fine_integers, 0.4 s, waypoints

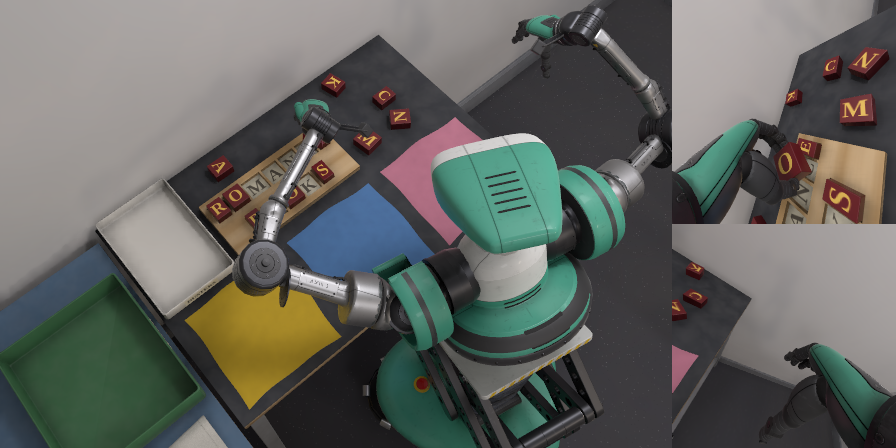R 495 -348 180, 0 0 -100, 100 0 0, 96, tips 15 -12 123, 21 106 124, 4 106 125, -13 107 122, -28 104 102. L 602 175 101, 12 21 -97, -88 48 0, 45, tips 14 -17 124, 24 -77 126, 6 -77 125, -11 -43 56, -22 -42 51. Base. Camera -265 517 1520, 40 -18 -90, -47 -88 -4
49542,-34816,17972,-22202,-22209,2,9600,1493,-1202,12307,2112,10564,12424,394,10632,12533,-1255,10667,12163,-2816,10435,10223,60203,17530,10126,-14902,25238,1755,4491,1450,-1746,12426,2354,-7732,12555,619,-7742,12535,-1051,-4286,5599,-2197,-4153,5097,0,0,0

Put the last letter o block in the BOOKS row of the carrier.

49534,-34822,17954,-22210,-22212,11,9600,1492,-1200,12307,2112,10562,12425,393,10631,12533,-1256,10666,12164,-2816,10434,10224,53869,28130,9571,-20590,21346,2485,3045,1519,-3448,12125,2283,-6830,12443,564,-6816,12331,-1074,-4315,5590,-2136,-4112,5180,6,-4,0
